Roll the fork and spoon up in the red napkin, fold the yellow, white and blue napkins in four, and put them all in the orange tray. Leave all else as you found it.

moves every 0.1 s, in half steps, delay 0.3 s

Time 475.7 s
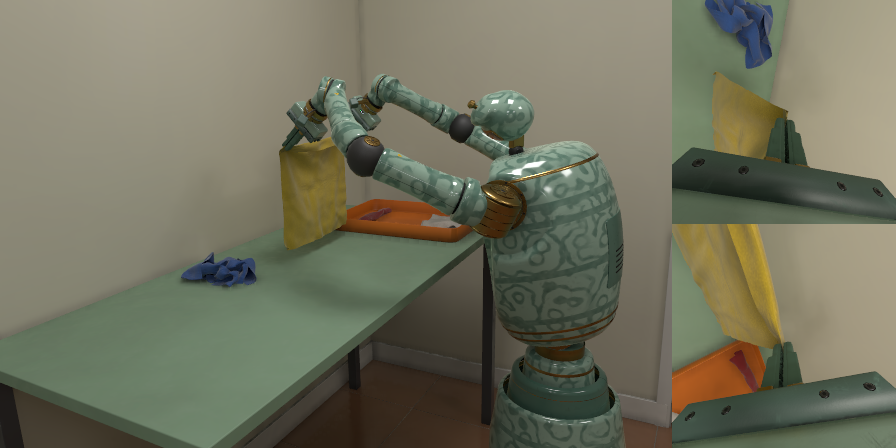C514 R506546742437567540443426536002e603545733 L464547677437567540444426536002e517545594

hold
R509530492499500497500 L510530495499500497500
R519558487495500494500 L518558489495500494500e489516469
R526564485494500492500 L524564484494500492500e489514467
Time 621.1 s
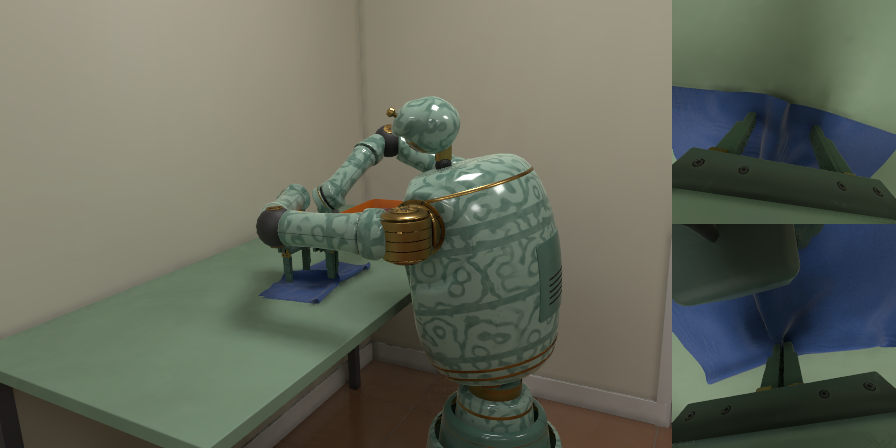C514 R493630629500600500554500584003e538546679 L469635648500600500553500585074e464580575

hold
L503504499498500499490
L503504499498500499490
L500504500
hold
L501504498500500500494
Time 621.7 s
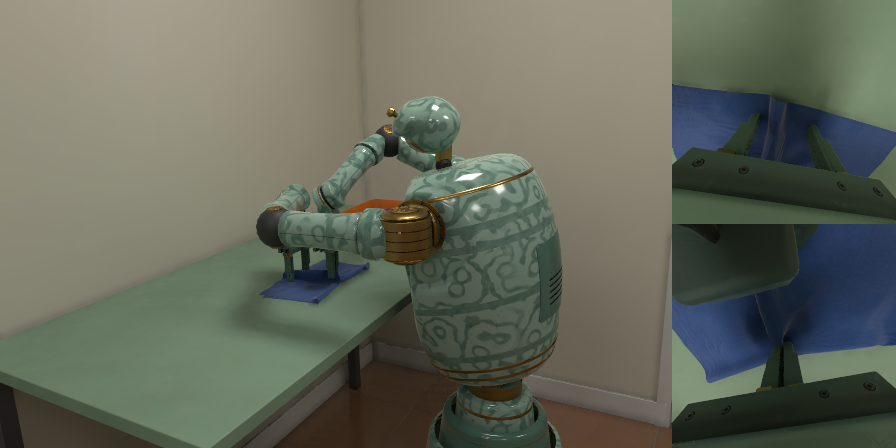C514 R493630629500600500554500584003e538546679 L469635648500600500553500585065e464580575

hold
hold
hold
L501504498498500499492
hold
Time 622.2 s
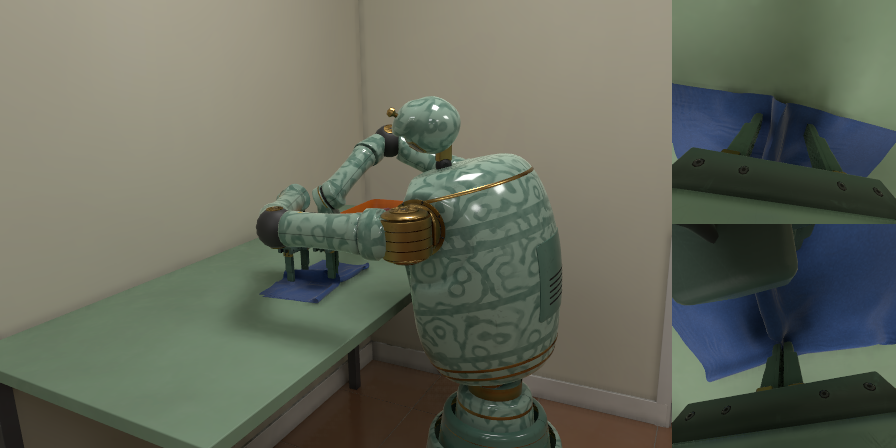C514 R493630629500600500554500584003e538546679 L469635648500600501553500585059e464580575

hold
hold
L500504500500500500492
hold
hold
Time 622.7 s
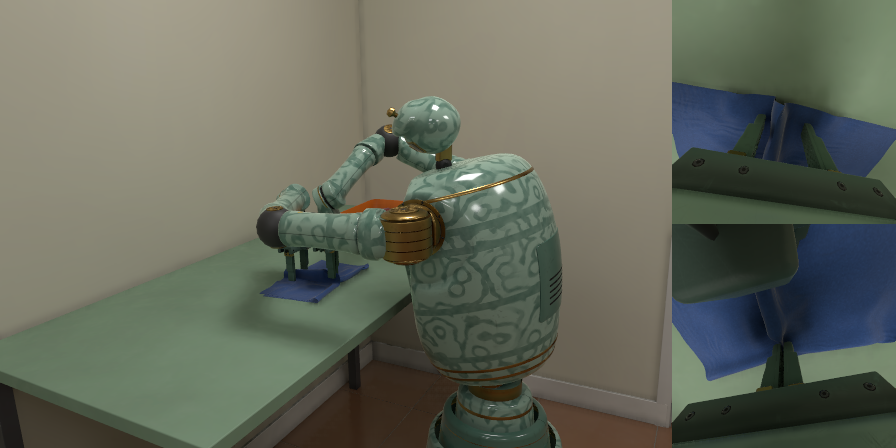C514 R493630629500600500554500584003e538546679 L469635648500600500553500585051e464580575

hold
L501504498500500500493
hold
hold
hold
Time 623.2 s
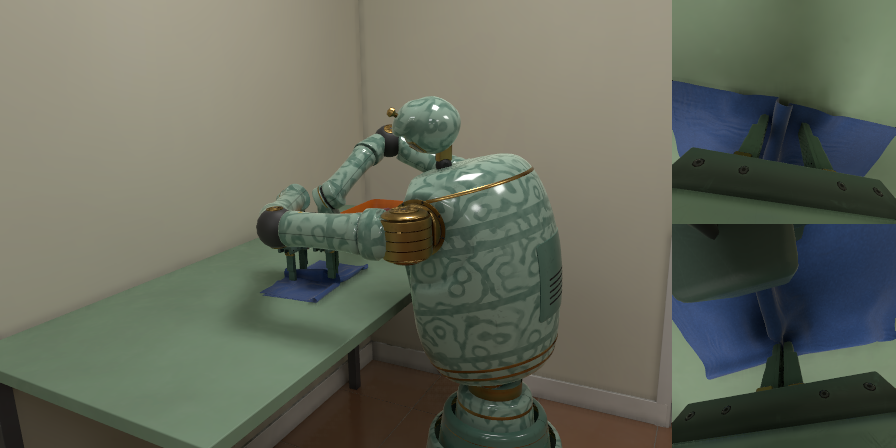C514 R493630629500600500554500584003e538546679 L469635648500600500553500585036e464580575

L501506498498500499492
hold
hold
hold
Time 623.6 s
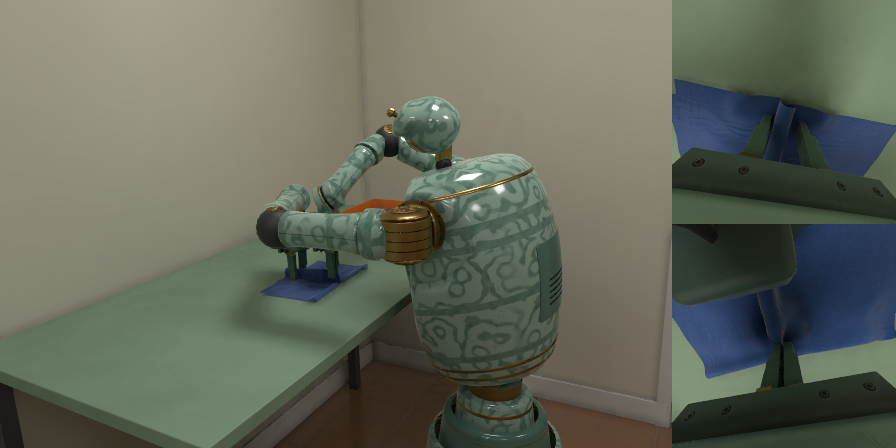C514 R493630629500600500554500584003e538546679 L469635648500600500553500585028e464580575

L501506498500500500493
hold
hold
hold
L500506500498500499492
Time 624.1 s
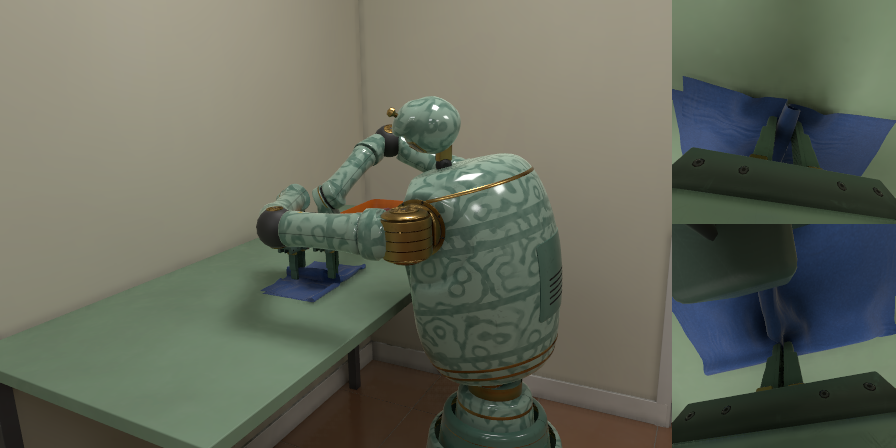C514 R493630629500600500554500584003e538546679 L469635648500600501553500585022e464580575

hold
hold
hold
L501506498500500500494
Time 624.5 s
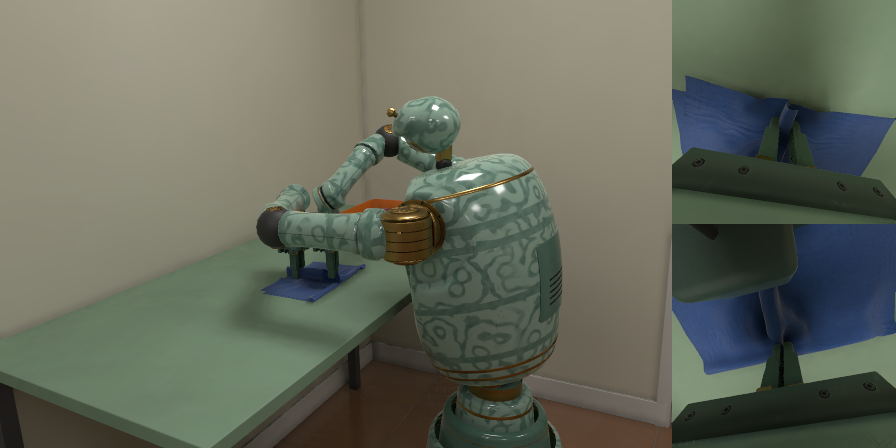C514 R493630629500600500554500584003e538546679 L469635648500600500553500585014e464580575

hold
hold
hold
L501506498498500499495
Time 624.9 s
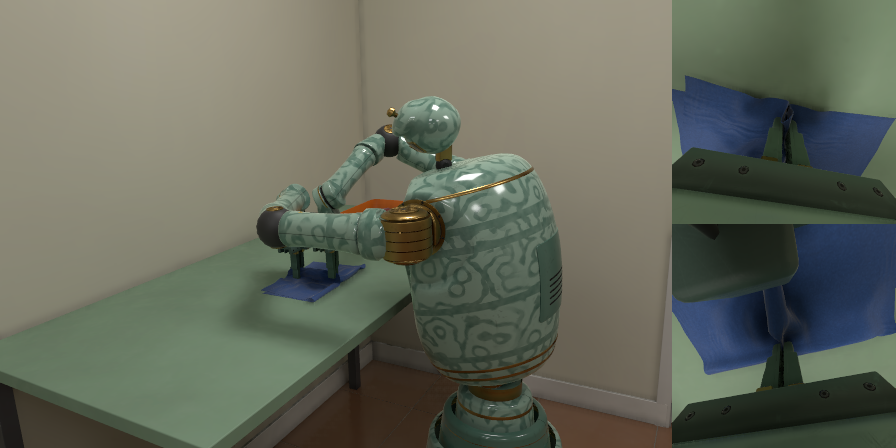C514 R493630629500600500554500584003e538546679 L469635648500600500553500585007e464580575

hold
hold
L501506498500500500500
hold
hold
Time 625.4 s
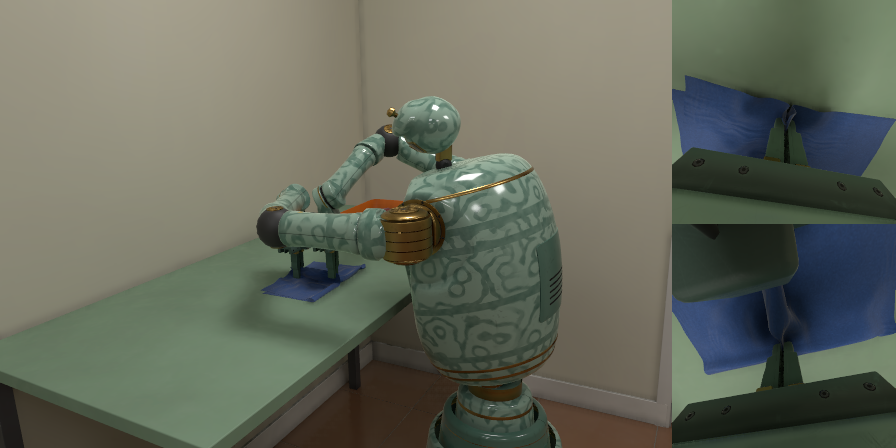C514 R493630629500600500554500584003e538546679 L469635648500600500553500585003e464580575

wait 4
R500486500 L500488500
R500474500 L500470500
R502468501 L502456501
R503468499 L503454499
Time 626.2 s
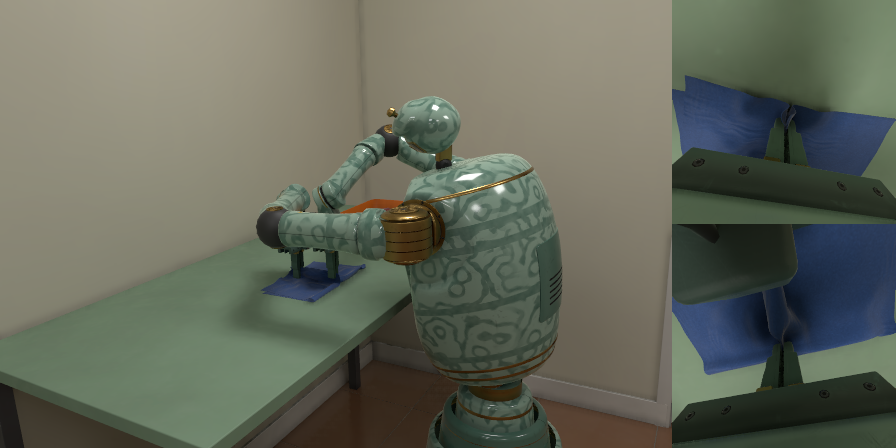C514 R493629629500600500554500584003e538546679 L469634648500600500553500585003e464579575

R501468498 L500454500
R500470500 L500456500
R502482501 L502474501
L500490500
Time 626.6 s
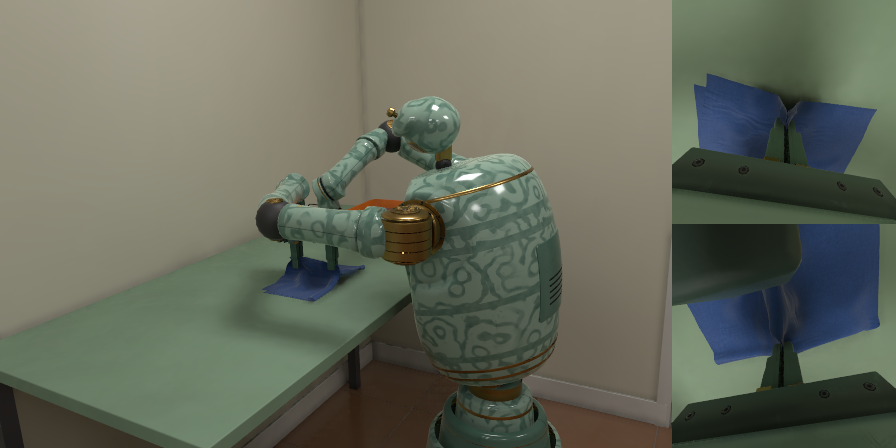C514 R493622629499600500554501584003e540542679 L469625648500600500553500585003e464574575

hold
hold
hold
hold
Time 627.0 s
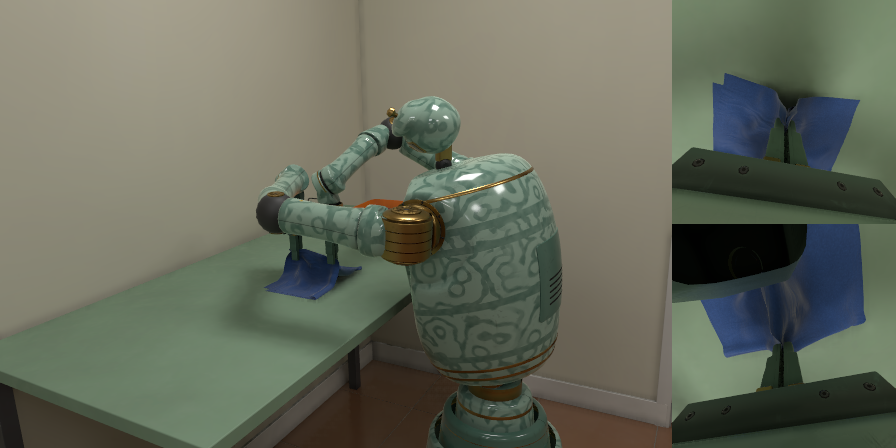C514 R493620630500600500554500584003e541541679 L469622648500600500553500585003e464572576

R500472500 L500472500
R498446499 L500446500
R500432500 L500432500
R502432501 L500432500
R500428500 L497428501
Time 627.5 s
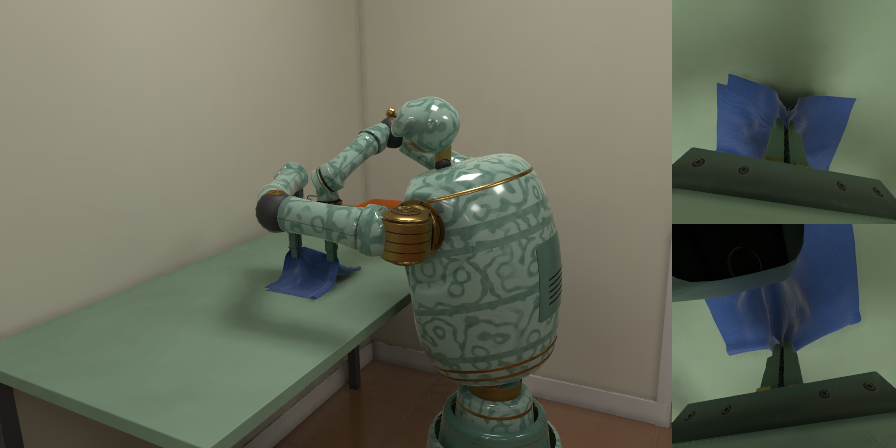C514 R493613630499600500554501584003e543538678 L469615648500600500553500585003e465568576

R498426499 L499424502
R500432500 L500432500
R499440502500498500500 L499440502
R502458507500492500500 L496460501502492501500
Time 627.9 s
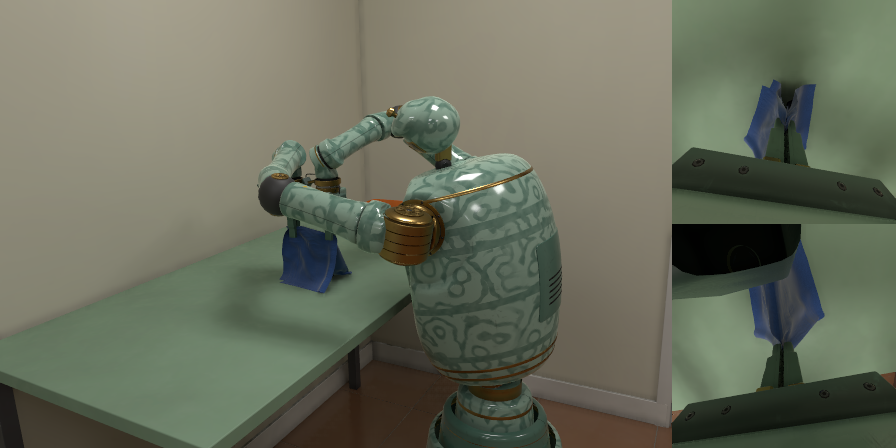C514 R493600630499600500554501584003e547531677 L468601648500600500553500585003e467559577

R505476512502486501500 L496474499502486501500
R505482516502482501500 L494482498501482503500
R505484518502480501500 L494482498501480503500
R504482520502478501500 L494482498501476503500
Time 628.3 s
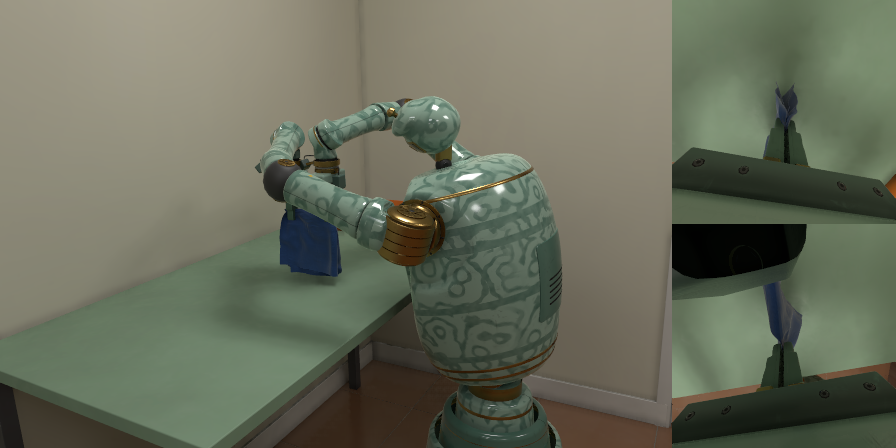C514 R493590632499600500547500588003e550528676 L468592648500600501548500588003e469553577

R505484523502476501500 L494482498501476503500
R505482525501474503500 L494482498501474503500
R505482525501474503500 L495482496501472503500
R504482526504472501500 L497482497503472503500
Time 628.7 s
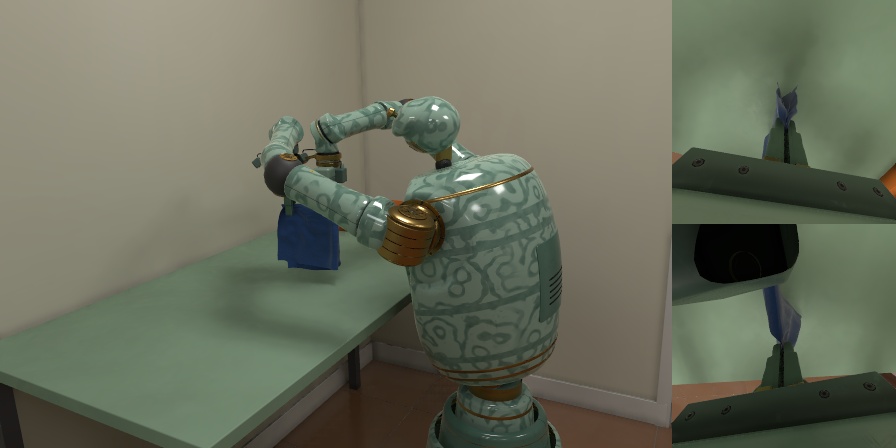C514 R494587636498600501534500594003e552529680 L466589648498600501535500594003e470550577

R502484528504472501500 L497482495504472501500
R502486528504470501500 L497484495504470501500
R501488530503470503500 L497488497504468501500
R501492530504470501500 L497492497501470503500
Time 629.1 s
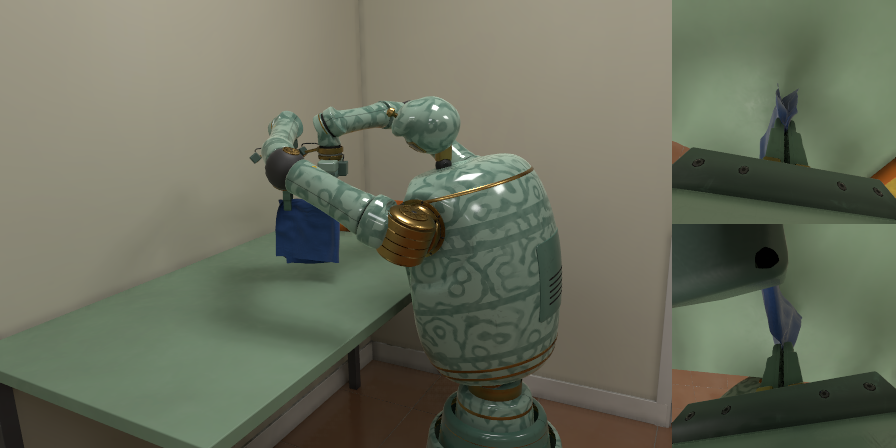C514 R494583641496600502515498599003e554531684 L465585647496600503515498599003e471546575

R499494529504470501500 L499492496503470503500e506480489
R497494529504468501500 L499492496504468501500
R497494529504468501500 L502492494504468501500
R497494530506468502500 L503494497504468501500
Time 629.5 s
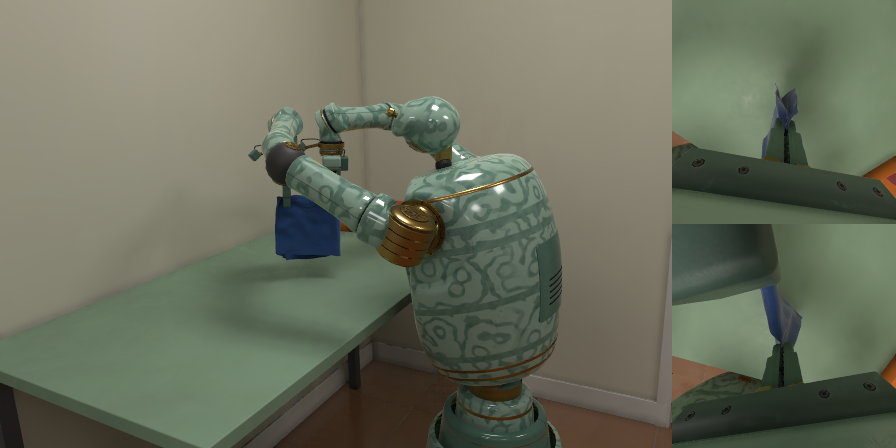C514 R494581649494600504489496599003e556534688 L465583647493600504490495599003e472543574

R495494530506470502500 L503494497504468501500
R495494530506470502500 L505492497504468501500
R493494529504468501500 L506494495504468501500
R491494529504468499500 L507494498506468502500
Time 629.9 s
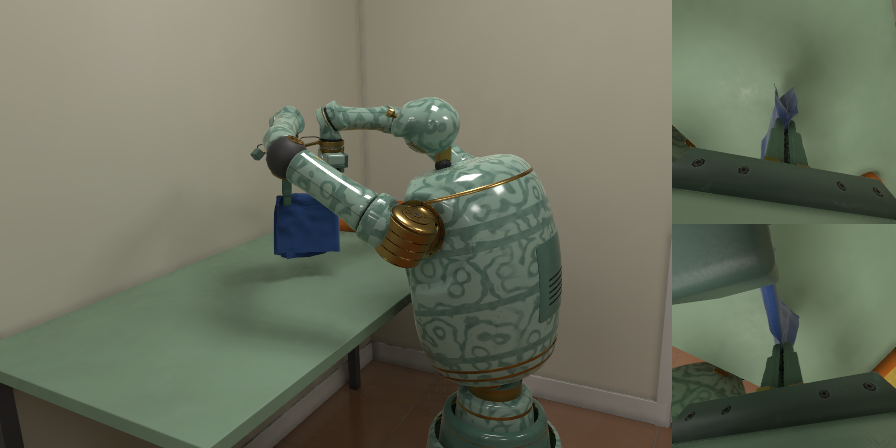C514 R493580654492600505470492595003e557537692 L465582646492600505470493595003e473540572

R492496527506470500500 L507494498506470502500
R492496525506472502500 L507496498504472501500
R492498525506472502500 L509496499504472499500
R490498524506472500500 L511498499504472499500
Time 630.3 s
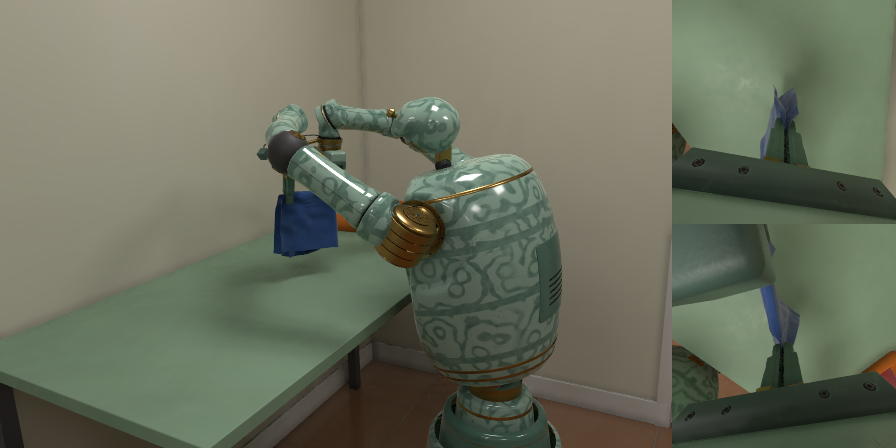C514 R491579660490599507449489585003e557541694 L466581646489599507449489585003e474537570

R489498522504474499500 L509498499506472502500
R490498520504474499500 L508498500506474502500
R492498518504476501500 L510496501504476499500e513482498
R490498518506478502500 L510496501504476499500e511484497
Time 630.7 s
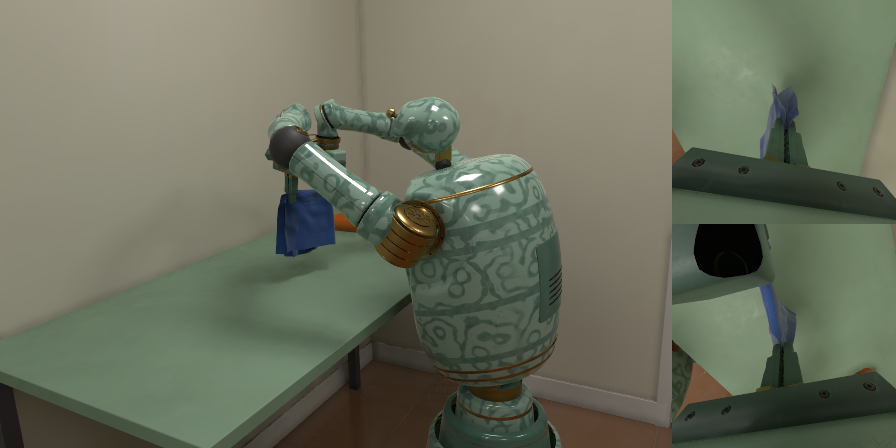C514 R489579665488599508433486573003e556544696 L468581646488599508433486573003e475534569

R491498516506480500500 L510496501504478501500e509488499
R492498512504480499500 L508498502504480501500e506494502
R493498510504482501500 L508498502504484501500e502498501
R495500509502490501500 L506500502502490501500
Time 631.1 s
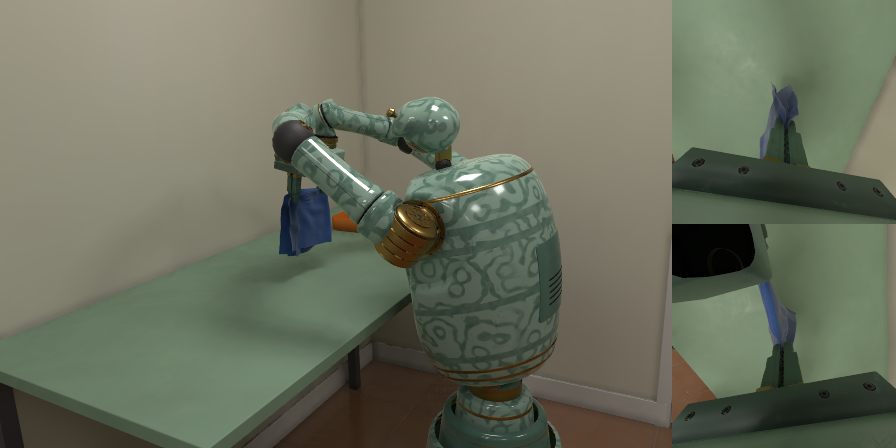C514 R487579669486599509422483560003e555547697 L470581646486599509421484559003e477531569

hold
R503498499 L501498498
hold
hold
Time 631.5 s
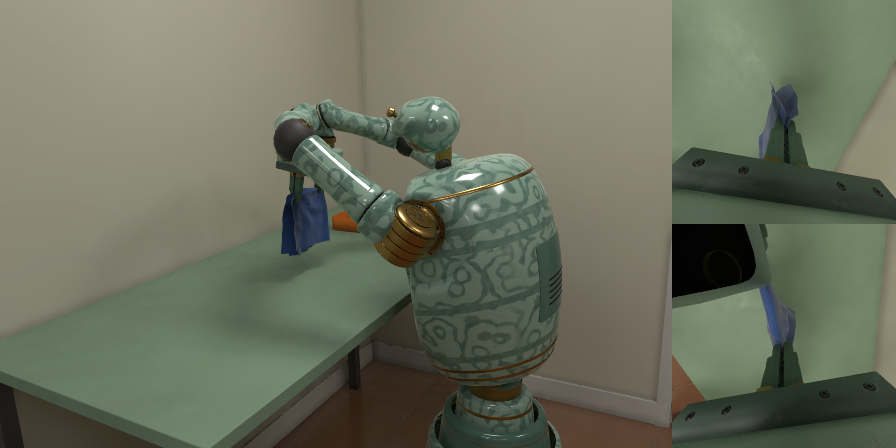C514 R485579671485598509417483553003e555549697 L470581647485598509417482553003e478531569

hold
hold
hold
hold
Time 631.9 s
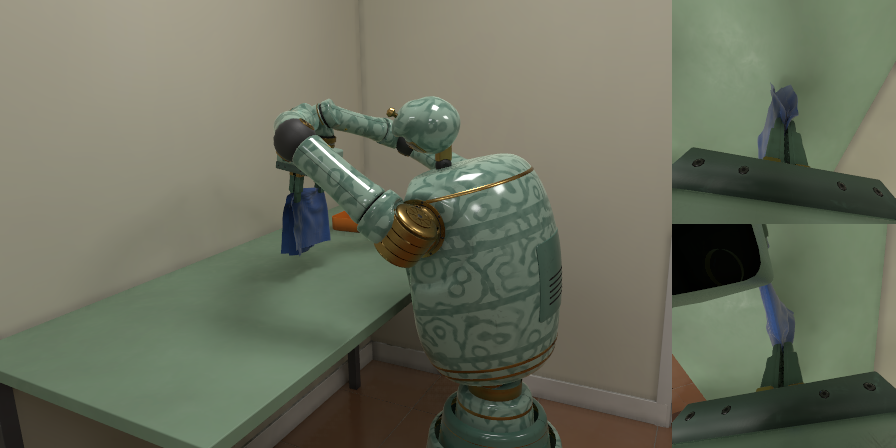C514 R486579671485598509417483553003e555548697 L470581647485598509417482553003e478531569

hold
hold
hold
hold
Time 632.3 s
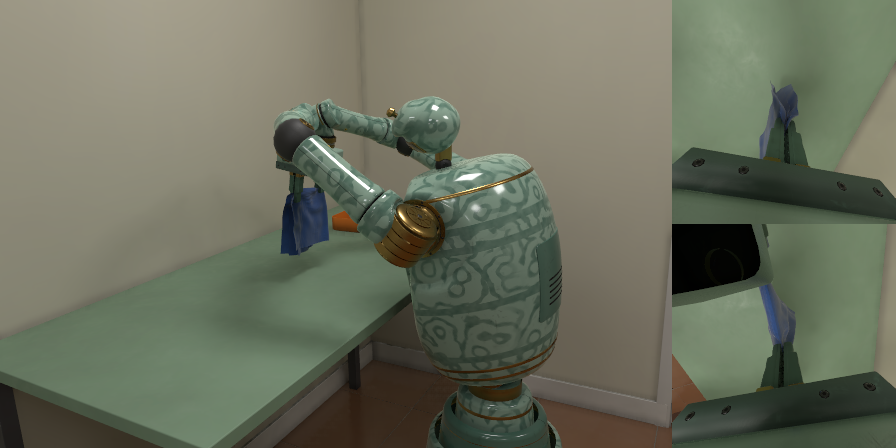C514 R486579671485598509417482553003e555548697 L470581647485598509417482553003e478531569

hold
hold
B500496500
B499490500
B498484500
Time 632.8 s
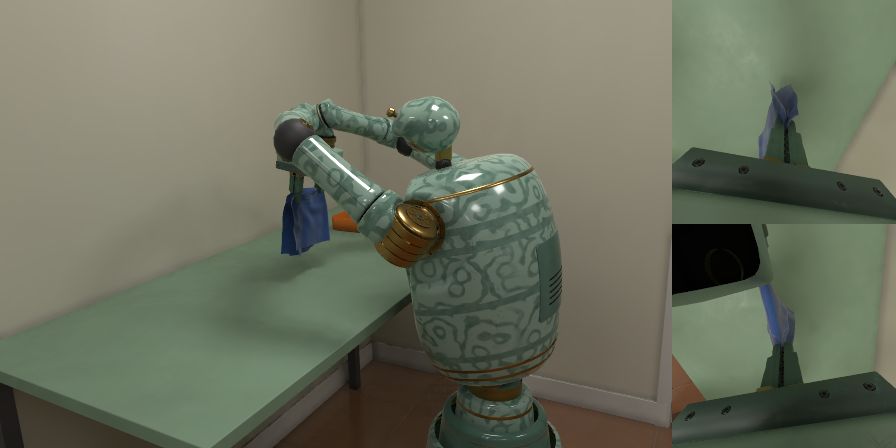C514 R486579671485598509417482553003e555548697 L470581647485598509417482553003e478531569

B498479500
B498473500
B497468500
B497463500
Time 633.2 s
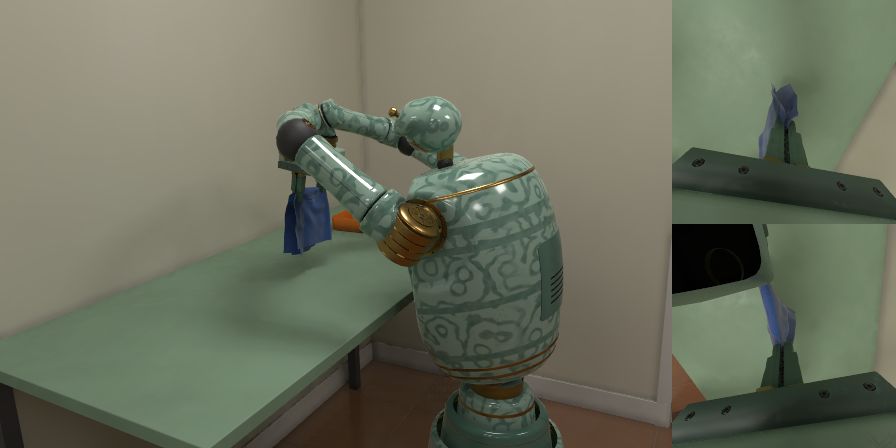C514 R490579676485598509417482553003e559548702 L474580651485598509417482553003e481531574

B496459500
B496455500
B496451500
B496447500
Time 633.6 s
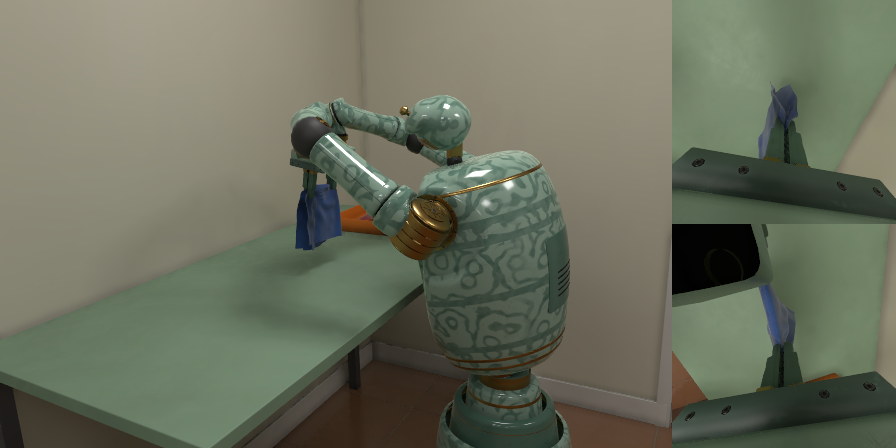C514 R497579686485598509417482553003e568548714 L482580662485598509417482553003e491531586

B495443499
B495441499
B494439500
B494438500
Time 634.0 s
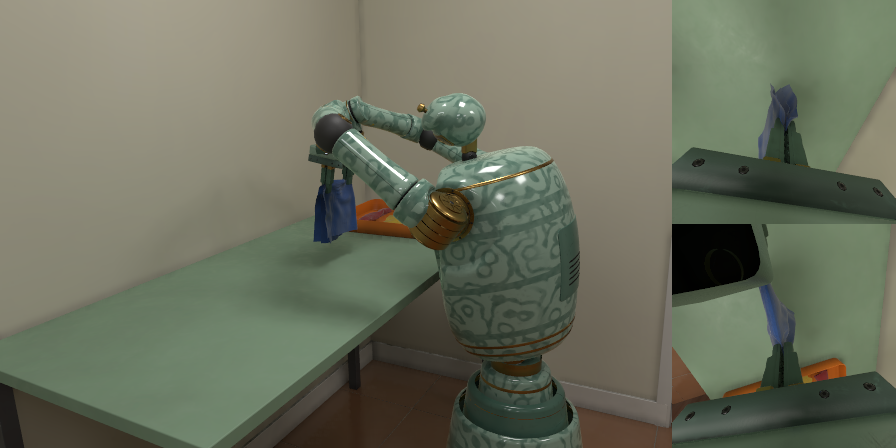C514 R510579703485598509417483553003e582548731 L495581679485598509417482553003e504531603

B494436500
B495435500
B495434500
B494435500
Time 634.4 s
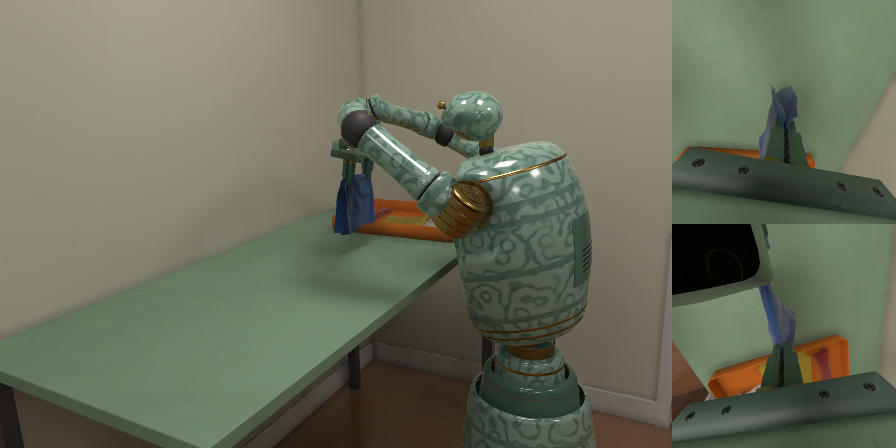C514 R526579723485598509417482553003e598548752 L511580699485598509417482553003e520531624

B494436500
B494437500
B495439500
B495441500
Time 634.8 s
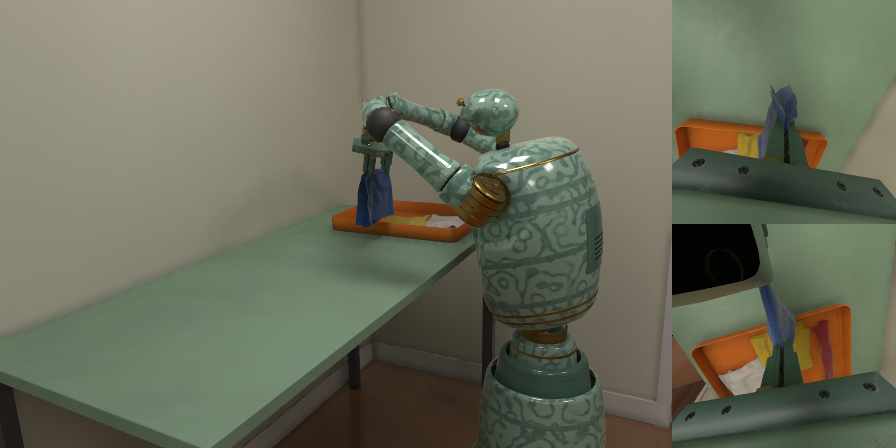C514 R543579745485598509417483553003e615548774 L528581721485598509417482553003e537531646

B495445499
B495448499
B496451500
B496455500
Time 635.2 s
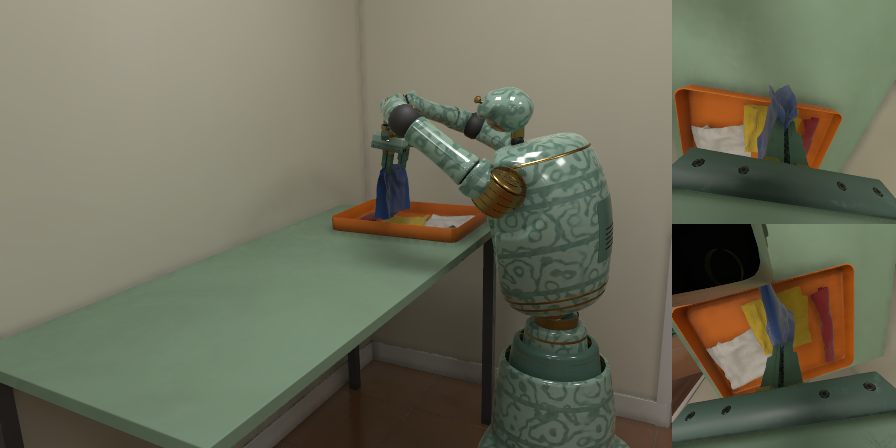C514 R559579766485598509417483553003e630548794 L544581742485598509417482553003e553531666

B497459500
B497464500
B497469500
B497474500
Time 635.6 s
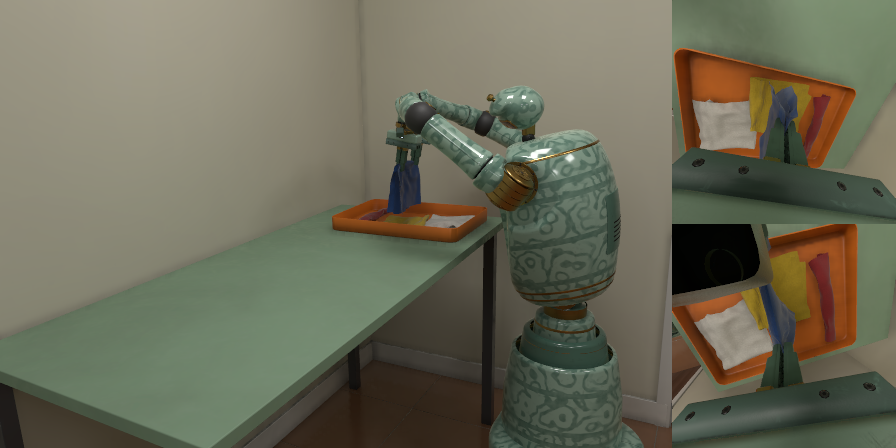C514 R572579782485598509417483553003e642548809 L556581758485598509417482553003e564531681

B498480500
B499485500
B500491500
hold
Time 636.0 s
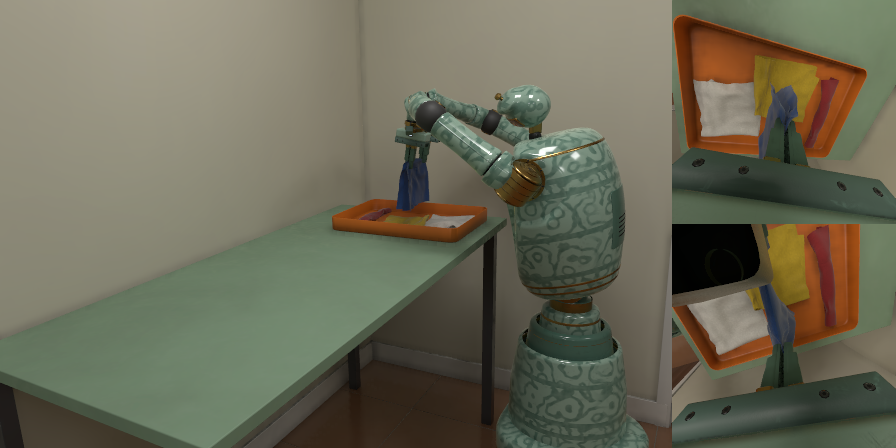C514 R580579792485598509417482553003e649548818 L565580768485598509417482553003e572531690

hold
hold
hold
hold
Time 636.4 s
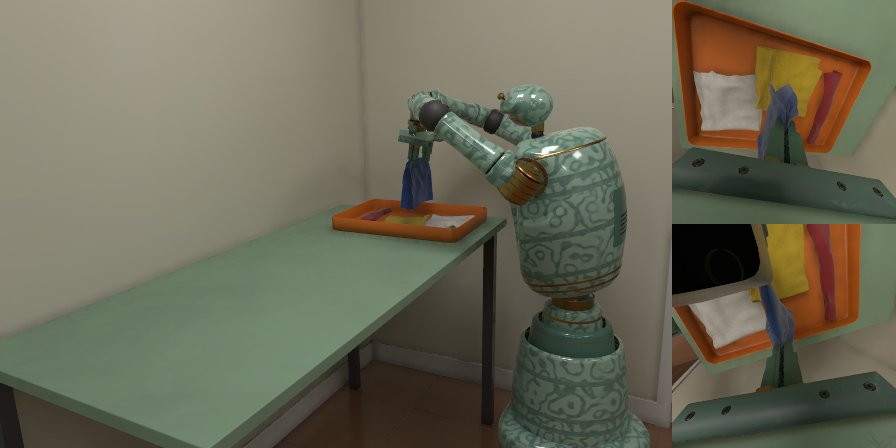C514 R581579794485598509417483553003e650548820 L566581770485598509417482553003e573531692

hold
hold
hold
hold
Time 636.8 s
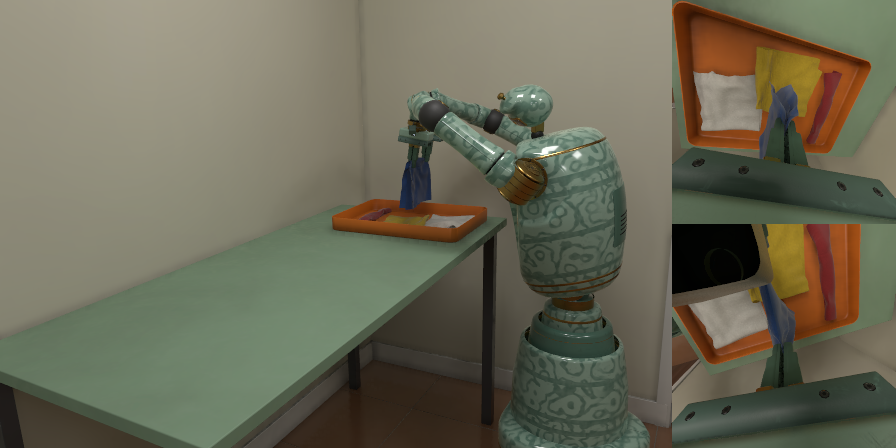C514 R581579794485598509417483553003e650548820 L566581770485598509417482553003e573531692

hold
hold
hold
hold
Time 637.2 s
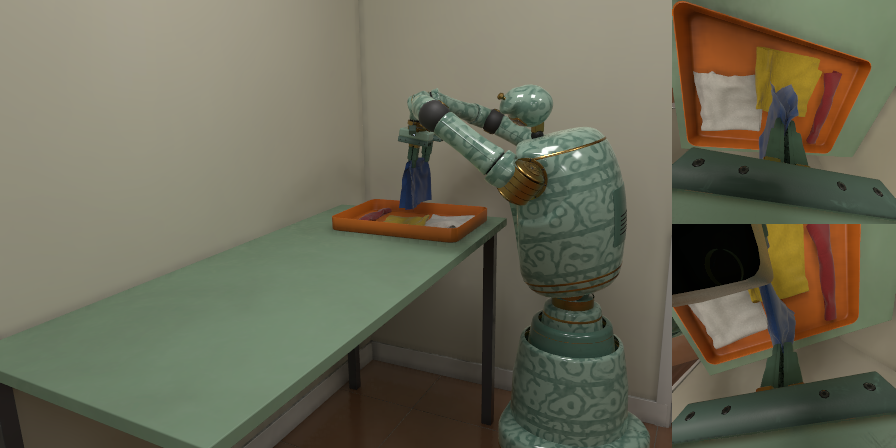C514 R581579794485598509417482553003e650548820 L566581770485598509417482553003e573531692

hold
R497500503 L497498503
R478500524505500506500 L476500522504500508500
R456502547510500514500 L455502544508500513500
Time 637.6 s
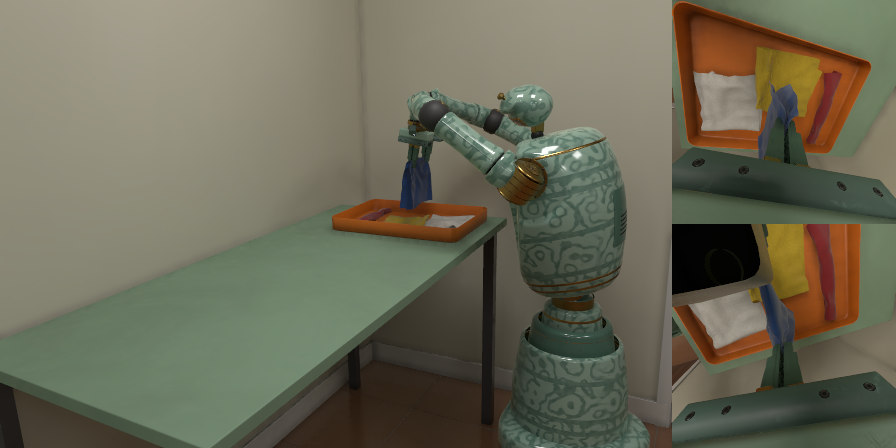C514 R581579794485598509417482553003e650548820 L566581770485598509417482553003e573531692

R447508557512500516500 L443504555511498518500
R447510557511498518500 L443508553513498519500
R451510550513498519500 L449508549515500519500
R458510548513500519500 L454506546513500519500
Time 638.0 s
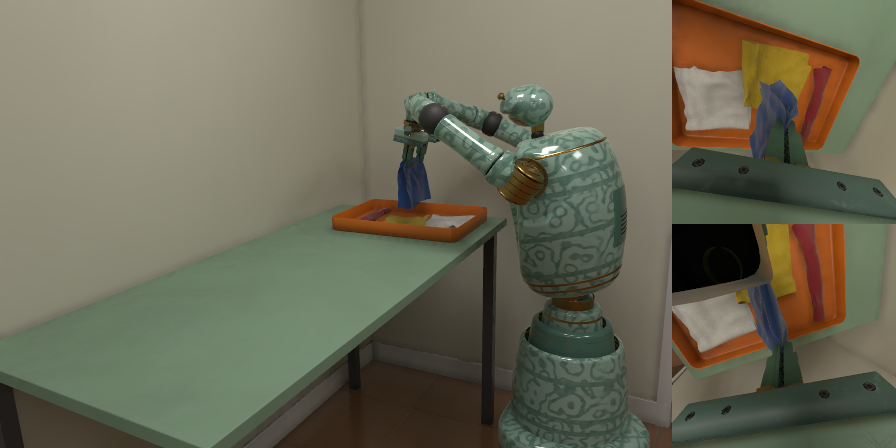C514 R573580802478597514419474552003e648552820 L558581778478597513419475552003e573535698

R462512547512500516500 L457510543511500518500
R464516547512500516500 L459514544511500518500
R465520544512500516500 L462518540511500518500e508518521
R468522540512500516500 L465520537509498518500
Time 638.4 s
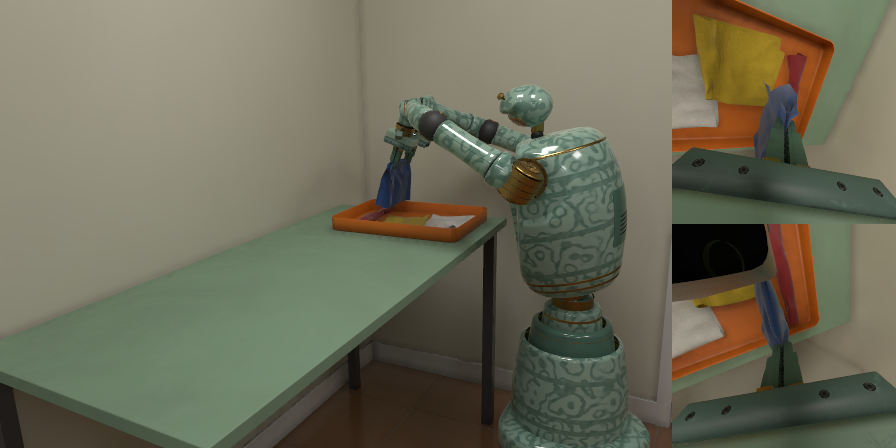C514 R564582812466592521423460549003e646560821 L548583788467592521422461549003e574541704

R477522533510500516500 L472520529509498518500
R484524524510500514500 L481522521510500516500
R492526512 L489524509507500511500
R499526504503500505500 L496526501
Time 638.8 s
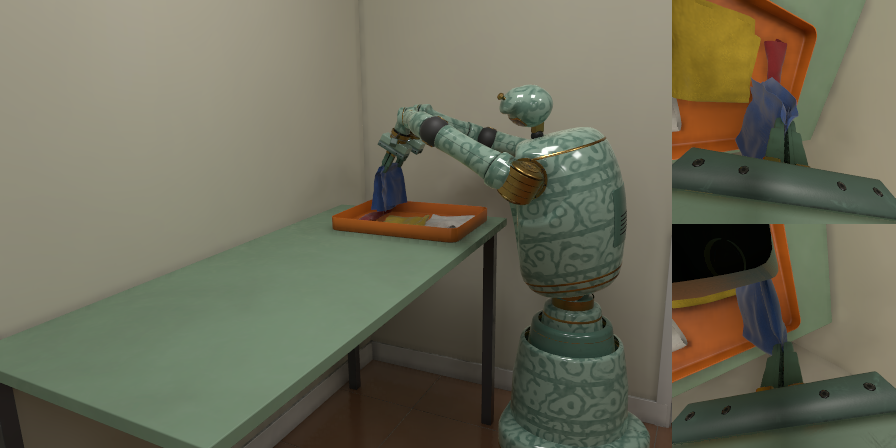C514 R557586820456586527427449546003e646567823 L542588796457586527427449546003e576545709

R502526501 L499526496
R504528499 L502528494
R509528497501502498500 L504528493
R515528492 L512528489498500499500
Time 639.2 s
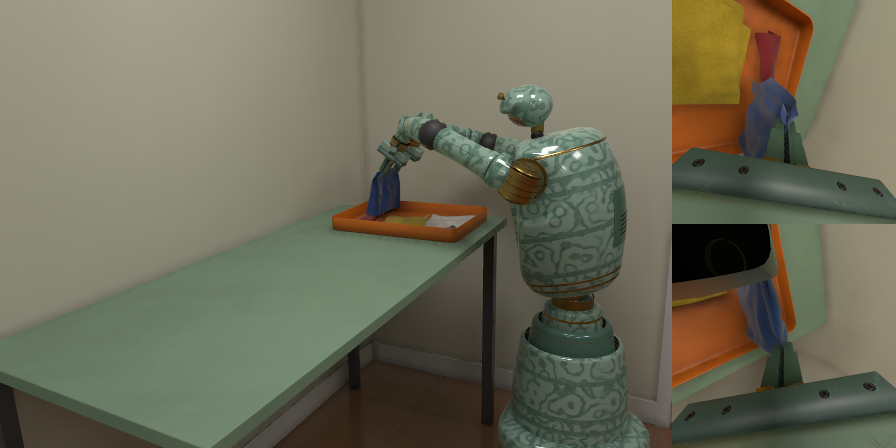C514 R556592822452583529430444544003e647572824 L541594798453583530430444544003e574547709

R523530488501500498500 L519528485499500497500
R528532484499500497500 L525530481
R533536481 L530534478499498497500e495488484
R536540478497500495500 L533540475497498497500
